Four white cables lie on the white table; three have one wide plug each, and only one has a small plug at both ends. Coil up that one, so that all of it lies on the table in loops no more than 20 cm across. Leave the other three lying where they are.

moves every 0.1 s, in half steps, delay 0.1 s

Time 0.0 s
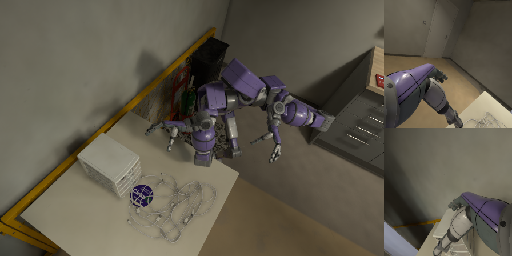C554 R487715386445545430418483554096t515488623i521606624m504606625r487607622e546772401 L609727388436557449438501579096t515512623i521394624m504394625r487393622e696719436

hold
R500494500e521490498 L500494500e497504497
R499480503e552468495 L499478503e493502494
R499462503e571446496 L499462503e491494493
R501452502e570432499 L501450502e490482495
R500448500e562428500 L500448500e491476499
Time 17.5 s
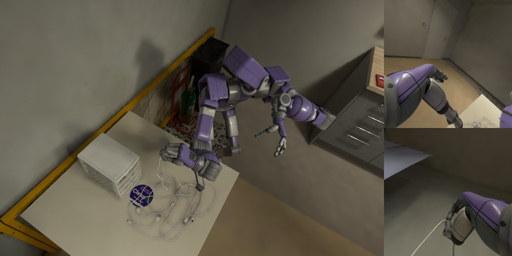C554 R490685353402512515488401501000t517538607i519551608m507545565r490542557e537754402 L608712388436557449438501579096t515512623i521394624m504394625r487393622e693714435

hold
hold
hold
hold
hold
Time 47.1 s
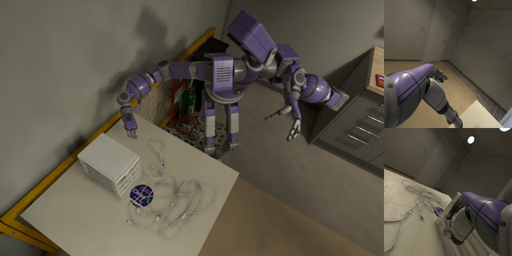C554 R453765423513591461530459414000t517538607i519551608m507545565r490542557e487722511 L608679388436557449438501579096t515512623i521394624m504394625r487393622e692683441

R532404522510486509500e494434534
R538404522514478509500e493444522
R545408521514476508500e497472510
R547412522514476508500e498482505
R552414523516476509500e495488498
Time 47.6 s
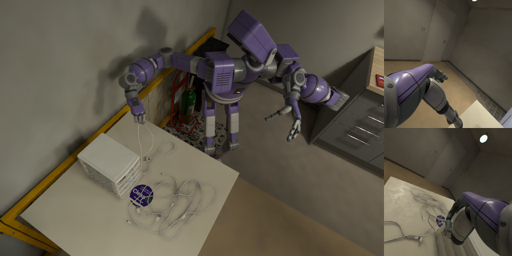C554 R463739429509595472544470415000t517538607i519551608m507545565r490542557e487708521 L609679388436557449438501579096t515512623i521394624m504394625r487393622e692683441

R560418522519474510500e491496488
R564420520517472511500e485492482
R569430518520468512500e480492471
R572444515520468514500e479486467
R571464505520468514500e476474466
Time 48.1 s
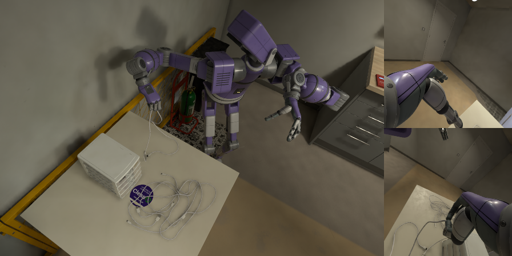C554 R480719436503599490567491426000t517538607i519551608m507545565r490542557e484705518 L609679388436557449438501579096t515512623i521394624m504394625r487393622e692683441

R568490497519470510500e478474466
R563526484507476497500e490498480 Le497502499
R556560472494486485500
R541582467488494481500
R529594465486496480500
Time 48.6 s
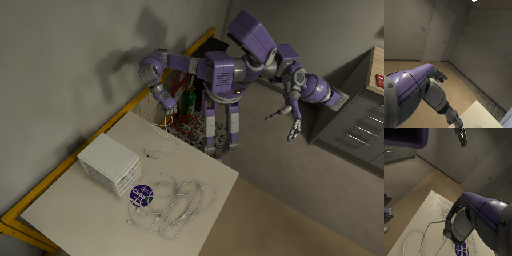C554 R496724432504600497580495440000t517538607i519551608m507545565r490542557e481703512 L608679388436557449438501579096t515512623i521394624m504394625r487393622e692683441

R519598465486498482500
R510600466488502485500e515544501
R505602468493514492500e516534507
R500604472495524498500
R498604477497528499500
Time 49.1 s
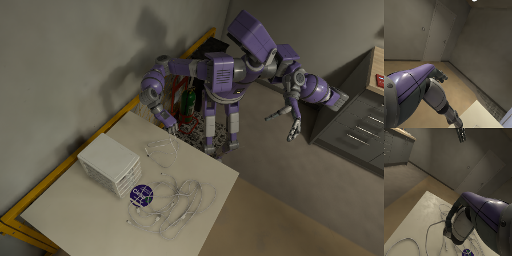C554 R500751423516598488576480438000t517538607i519551608m507545565r490542557e485715513 L608680388436557449438501579096t515512623i521394624m504394625r487393622e692683441

R495602481498530501500
R488606485498532501500
R484604493498534501500e532538516
R481604505498536501500e538538522
R475602518498538501500e545538528
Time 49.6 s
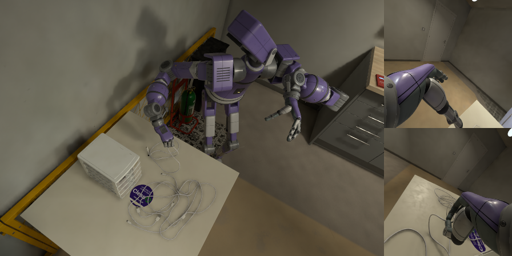C554 R498779419512598483555479419000t517538607i519551608m507545564r490542557e492726515 L608679388436557449438501579096t515512623i521394624m504394625r487393622e692683441

R469592536498540501500e555534537
R466578552501536502500e559528541
R471554558501516502500e543514533
R477534556501494502500
R480518548501476504500
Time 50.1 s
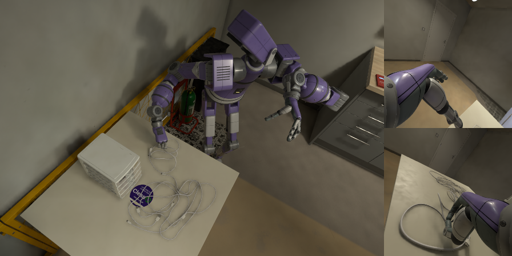C554 R490799431507598480534479408000t517538607i519551608m507545564r490542557e505734524 L609680388436557449438501579096t515512623i521394624m504394625r487393622e692683441

R482510543503464503500
R484504541503460501500
R484502543503460501500
R484502543503462503500
R484500543503462503500
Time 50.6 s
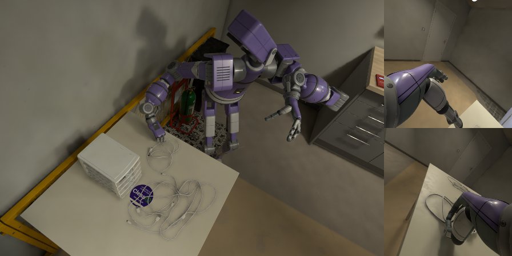C554 R486801443511598484562481424000t517538607i519551608m507545564r490542557e502731523 L609679388436557449438501579096t515512623i521394624m504394625r487393622e692683441

R484498543503460503500
R485496540503460501500
R484496536503460501500
R483494534503460503500
R484494532505462502500
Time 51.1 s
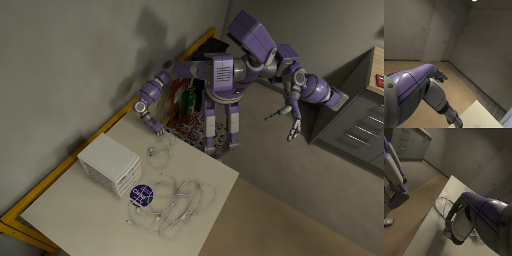C554 R482800454513599490586484452000t517538607i519551608m507545564r490542557e495727519 L609679388436557449438501579096t515512623i521394624m504394625r487393622e692683441

R484494530503460503500
R483496524502460506500
R483496517501462508500
R483496511500464511500
R483496507499464513500
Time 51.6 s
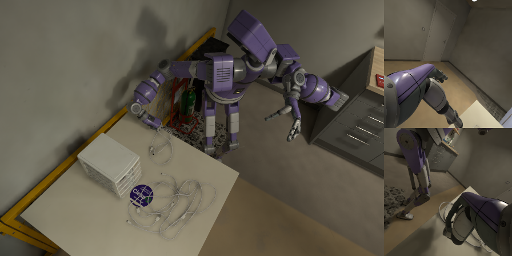C554 R477799461510599496598490485000t517538607i519551608m507545564r490542557e489723513 L609680388436557449438501579096t515512623i521394624m504394625r487393622e692683441

R484496498498464516500e481480484
R484498491498464516500e479478480
R483500483497464514500
R484502474497462514500
R484504463497464514500
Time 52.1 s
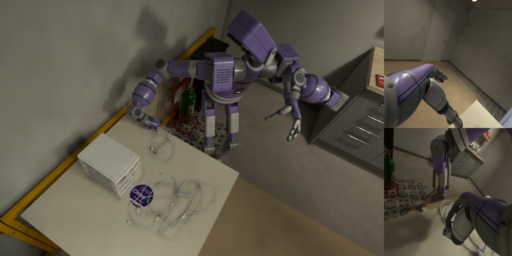C554 R472798459498600495598503519000t517538607i519551608m507545564r490542557e484718508 L609679388436557449438501579096t515512623i521394624m504394625r487393622e692683441

R484506453497464514500
R482508443497464514500
R484510436497464514500
R484512437499468513500
R488512440498474511500
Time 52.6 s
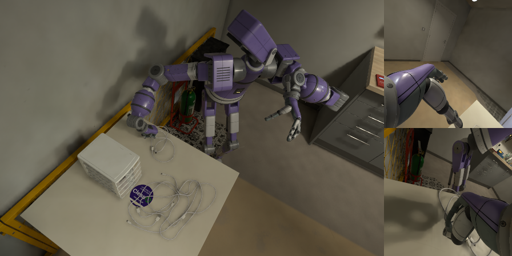C554 R467801444487599490585516551000t517538607i519551608m507545564r490542557e479717494 L608680388436557449438501579096t515512623i521394624m504394625r487393622e692683441

R490510452498482507500
R493506464498488505500
R497502480499492503500
hold
hold
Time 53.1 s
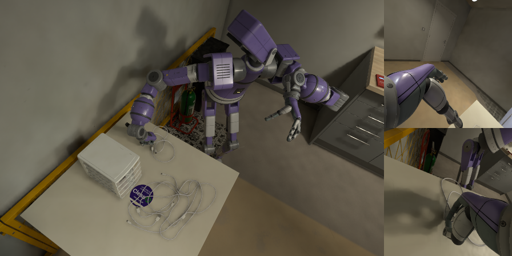C554 R465802434484598487576521562000t517538607i519551608m507545564r490542557e477717483 L608679388436557449438501579096t515512623i521394624m504394625r487393622e692683441

R492498501498510501500
R482492503500518500500
R470486505500528500500
R462480502500534500500
R460476503500538500500
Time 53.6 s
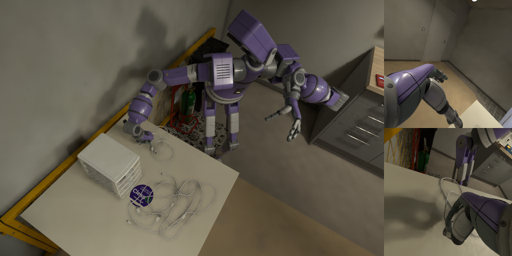C554 R460800435482598489585521549000t517538607i519551608m507545564r490542557e477717483 L609679388436557449438501579096t515512623i521394624m504394625r487393622e692683441

R459472499500540500500
R461470498499538498500
R462466496499538498500
R466466494502538499500
R466462494502540499500e493482494
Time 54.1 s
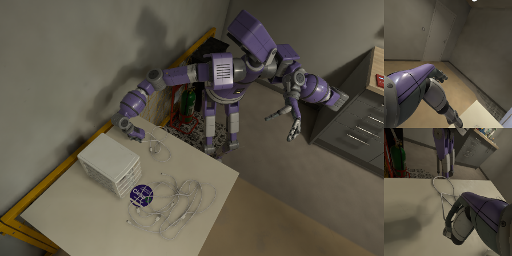C554 R450792435481598496597520515000t517538607i519551608m507545564r490542557e477716483 L609679388436557449438501579096t515512623i521394624m504394625r487393622e692683441

R467458491499538498500
R466454490499538496500
R465444488496536491500
R467436487493534488500
R471432486490534487500
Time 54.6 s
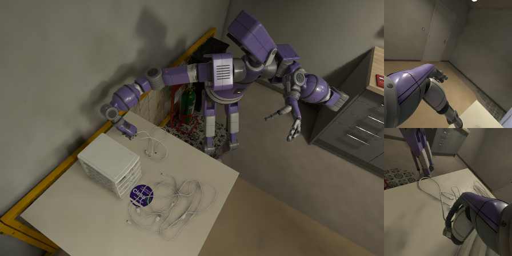C554 R441779432486599501597514480000t517538607i519551608m507545564r490542557e475712480 L608679388436557449438501579096t515512623i521394624m504394625r487393622e692683441

R473430485492534484500
R479426485491534482500
R486428486492534484500
R494426490492534484500
R499428492492534484500
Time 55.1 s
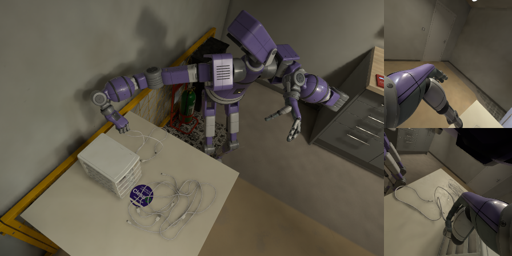C554 R436759428500600494587497450000t517538607i519551608m507545564r490542557e474707477 L608680388436557449438501579096t515512623i521394624m504394625r487393622e692683441

R509428495490534485500e498496546
R516430496490534485500
R522432502492534484500
R530432506492532484500
R543432511
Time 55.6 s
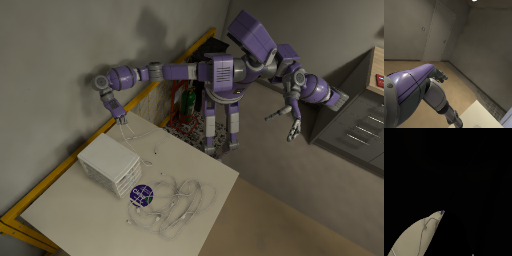C554 R440740427511598484565481427000t517538607i519551608m507545564r490542557e475707488 L609680388436557449438501579096t515512623i521394624m504394625r487393622e692683441

R556436517499500498500
R564440520503488503500
R570446525504480505500e506492532
R571452528504478505500e507488534
R572460532507480506500e507476540
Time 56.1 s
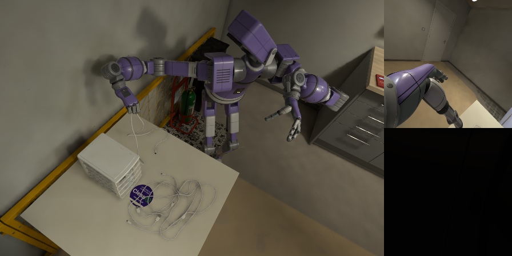C554 R456724432510598485569482430000t517538607i519551608m507545564r490542557e478709500 L608680388436557449438501579096t515512623i521394624m504394625r487393622e692683441

R576466535507480506500e510478541
R579470538506478504500e513488540
R580476540504478505500
R579482542505478507500
R578490547507476506500
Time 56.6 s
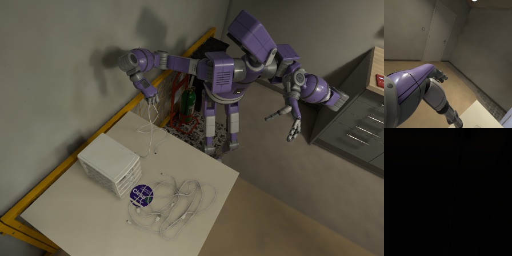C554 R476715442506599492581490443000t517538607i519551608m507545564r490542557e481705511 L608680388436557449438501579096t515512623i521394624m504394625r487393622e692683441

R577498549507474506500
R570510554507472506500e522508534
R563526557507472508500e531488552
R544546558508472510500e531494552
R524562555509474512500e536510544 Le499504498
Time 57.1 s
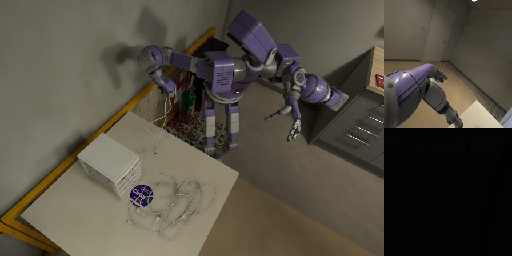C554 R494718456498600499593501463000t517538607i519551608m507545564r490542557e487706521 L608680388436557449438501579096t515512623i521394624m504394625r487393622e692683441

R500576545506478510500e536504544 Le499504498
R485582534504484511500e532504537
R475584525503486514500e526512522 Le500500500
R473584513502486512500e515500516 Le500500500
R471586503502492510500e508500510 Le500502500
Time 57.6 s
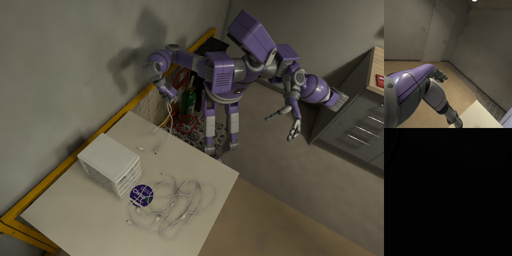C554 R492739466487599502597513480000t517538607i519551608m507545564r490542557e496708531 L609679388436557449438501579096t515512623i521394624m504394625r487393622e692684441

R473584496e504516499 Le503494503
R478586487498504501500
R481584479499508498500
R485582472499508496500
R485582467499508496500
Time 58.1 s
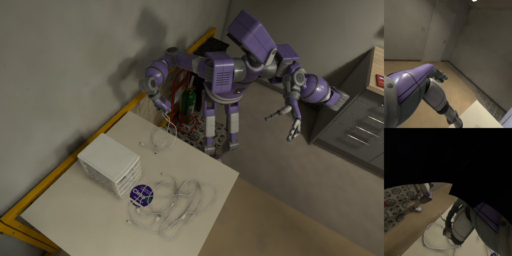C554 R485762463486599503597514478000t517538607i519551608m507545564r490542557e497713530 L609679388436557449438501579096t515512623i521394624m504394625r487393622e692683441

R486580465499510496500
R486578463499512496500
R483578462497512497500
R479576461496510495500
R471574464498512494500
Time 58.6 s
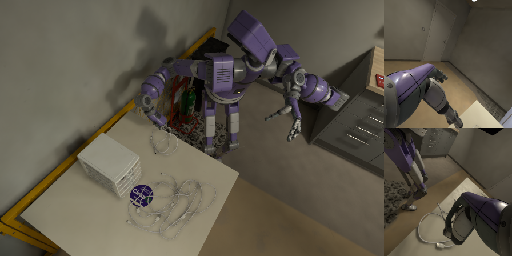C554 R481784453491600502595509469000t517538607i519551608m507545564r490542557e494724521 L609679388436557449438501579096t515512623i521394624m504394625r487393622e692683441

R461570470498514494500
R444564483499516496500
R435552497498518501500
R435534510499520503500
R443518520501518504500
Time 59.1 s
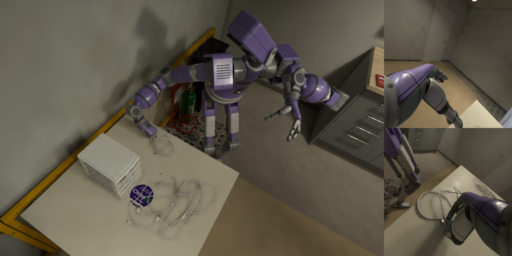C554 R468801449495600502589505455000t517538607i519551608m507545564r490542557e492731509 L608679388436557449438501579096t515512623i521394624m504394625r487393622e692683441

R454506520501512504500
R469502514501508504500
R484500508
hold
hold
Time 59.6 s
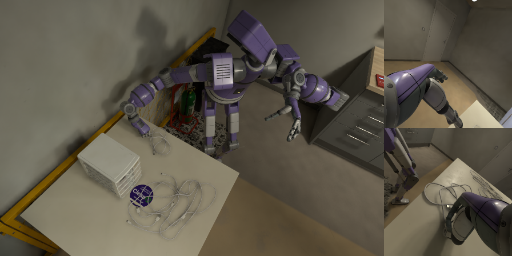C554 R459803452494600504585507448000t517538607i519551608m507545564r490542557e490731506 L608680388436557449438501579096t515512623i521394624m504394625r487393622e692683441

hold
Rt501503498i501498498m500500501r500500501
Rt500496500i499506499m500498503r500499504
Rt500490500i498515500m500499504r500499505
Rt499487500i497517500m500499508r500499506
Ri498513501r500499505
Ri499506500m499500505r500499504
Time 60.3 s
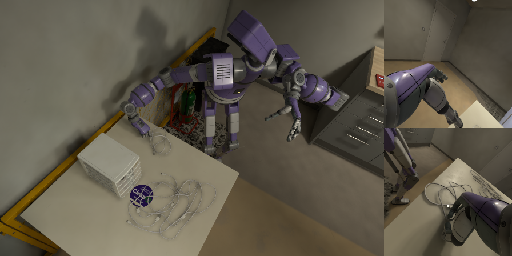C554 R459803452493600504585508448009t517530607i518564608m507543569r490541562e490731507 L608679388436557449438501579096t515512623i521394624m504394625r487393622e692683441

Rt500498500
hold
hold
Ri500499500
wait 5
R500496500
R500488500
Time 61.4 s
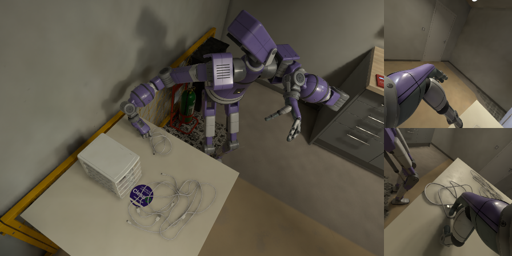C554 R459803452493600504585508448016t517525606i517569608m506543574r490540566e490731507 L608679388436557449438501579096t515512623i521394624m504394625r487393622e692683441

R500480500
R500474500
R500468500
R500466500
R500464500
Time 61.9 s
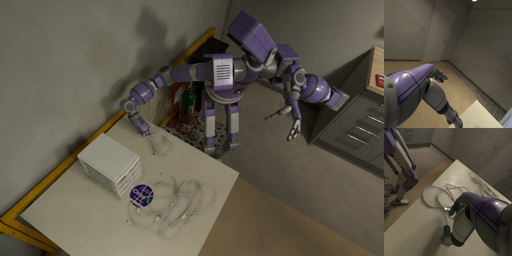C554 R459797452493600504585508448016t517525606i517569608m506543574r490540566e490729509 L609680388436557449438501579096t515512623i521394624m504394625r487393622e692683441

R500470500
R500478500
R500486500
hold
hold
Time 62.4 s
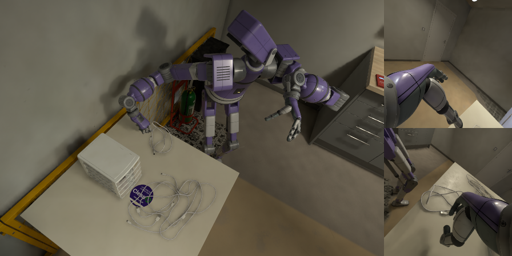C554 R459790452493600504585508448016t517525606i517569608m506543574r490540566e489726511 L609680388436557449438501579096t515512623i521394624m504394625r487393622e692683441

hold
hold
hold
hold
hold
R502494493497514499500t501505500i501495500
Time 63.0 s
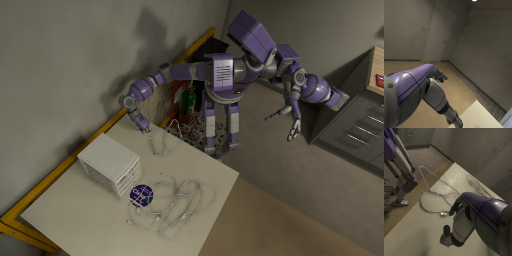C554 R459790452493600504585508448016t517525606i517569608m506543574r490540566e489726511 L609679388436557449438501579096t515512623i521394624m504394625r487393622e692683441

R504486483497530499500
R507480474497546499500t500504500i500495500
R509476467497558497500t500502500i500496500
R512478463495564498500
R516480464495564498500t500502500
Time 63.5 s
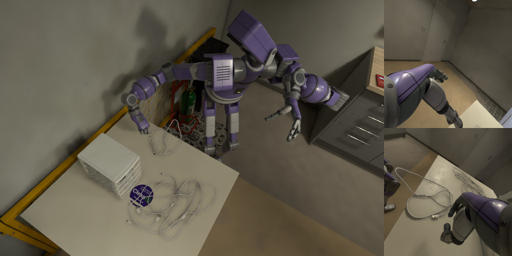C554 R460786447496600504564505424009t518530606i518564608m506543574r490540566e493728515 L609680388436557449438501579096t515512623i521394624m504394625r487393622e692683441

R519484467495564498500t500499500
R522488468494564496500t500501499i501496499m500501499r500500498
R524492469494564496500t500499500i500499500m500501500r500500499
R527496470497564497500t500502499i500497499m500500499
R530498471497564499500t500502500i500501500m500500501r500500501
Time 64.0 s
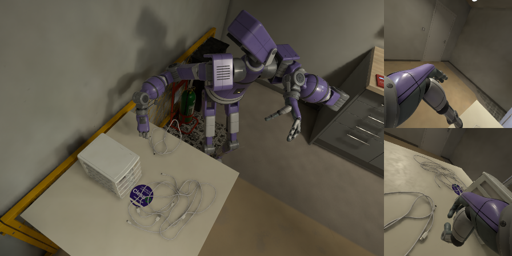C554 R465782438500600501511501401006t518531606i518560608m506544573r490540565e502734521 L609680388436557449438501579096t515512623i521394624m504394625r487393622e692683441

R532500472498566501500i500501500
R533502474500564500500e552554484
R532504477500564500500e559564469
R533506479500566500500e558562461
R537506479500566500500e540544465
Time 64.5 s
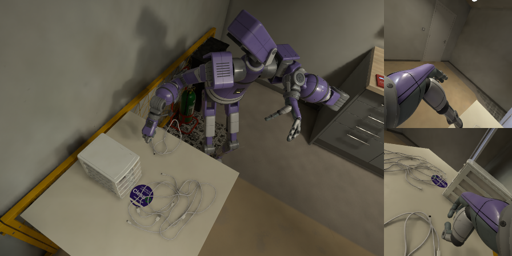C554 R474782431500600500453500412005t518533606i518561608m506543574r490540566e515746519 L608679388436557449438501579096t515512623i521394624m504394625r487393622e692683441

R538508481500564500500e514524471
R537510486502566499500e497516471
R538512487502566499500e491518461
R539514489503564501500e511532444
R541516490510562503500e531544426
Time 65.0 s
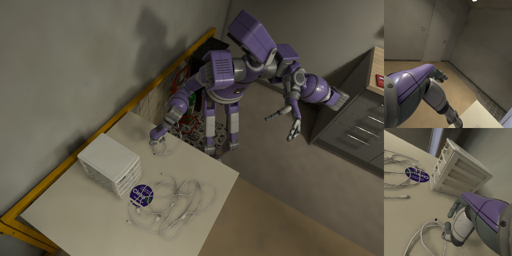C554 R484785426501600500410501456005t518533606i518561608m506543574r490540566e520754510 L608680388436557449438501579096t515512623i521394624m504394625r487393622e692683441

R547516493514562503500e539544412
R547518495518564502500e544538408
R545518500518562502500e597542400
R546518503518564502500e655538386
R548520507517560500500e661516390
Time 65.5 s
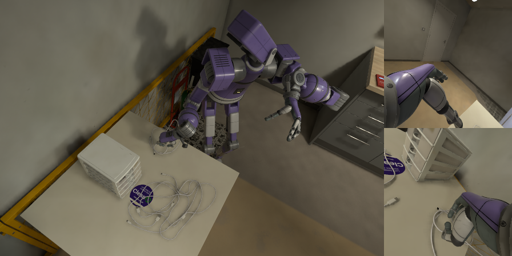C554 R496788425500600510401499513005t518533606i518562608m506543574r490540566e534765487 L608679388436557449438501579096t515512623i521394624m504394625r487393622e692683441

R545518511517552500500e625494408
R535516512515542501500e585486433
R526512511511534502500e556486450
R518508508509522501500e535488467
R510506505506512500500e519492482
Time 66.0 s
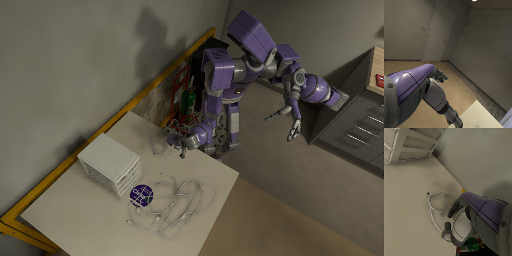C554 R506792428507598520417494555005t518533606i518562608m506543574r490540566e564765466 L608680388436557449438501579096t515512623i521394624m504394625r487393622e692683441

hold
R500502500
hold
R500502500
R501518504e495504515
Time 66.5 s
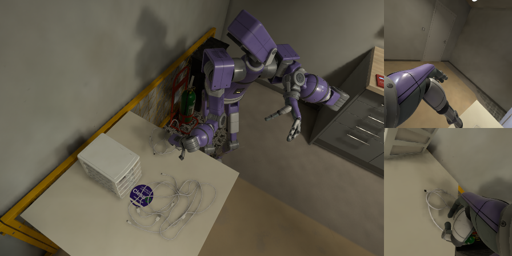C554 R508793428508597522420493559005t518533606i518562608m506543574r490540566e566764463 L609680388436557449438501579096t515512623i521394624m504394625r487393622e692683441

R504536509e489508528
R504544509e486508531
R504544509e484508532
R503532507e486506525
R502520506e488504518
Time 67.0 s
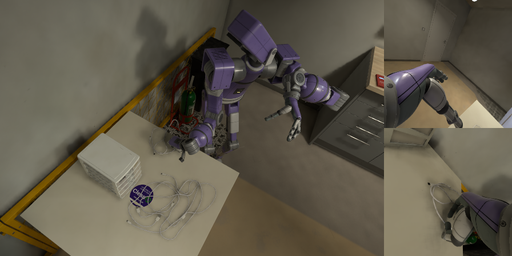C554 R508802430508597523420493559005t518533606i518562608m506543574r490540566e563766469 L609680388436557449438501579096t515512623i521394624m504394625r487393622e692683441

R501512502e488502513
R501508502e489502511
R501504502500498500500
hold
hold
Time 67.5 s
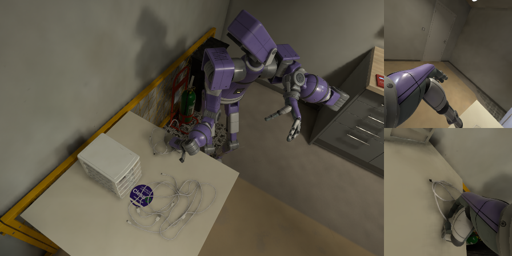C554 R509805431508597522419493558005t518533606i518562608m506543574r490540566e560766472 L608680388436557449438501579096t515512623i521394624m504394625r487393622e692683441

hold
Rt500504500i500495500
hold
Ri500495500
Rt500502500i501495500
Ri501495500
Rt500501500i501495499
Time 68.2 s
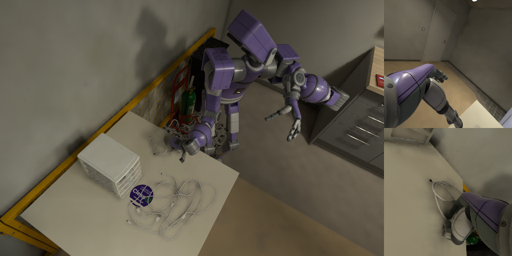C554 R509805431508597522419493558000t518537606i519556608m506543574r490540566e560766472 L609679388436557449438501579096t515512623i521394624m504394625r487393622e692683441

Rt500502500i501495499
Rt500503500i500495499
Rt500504500
Rt500505500i500496498
Rt500502499i500498498
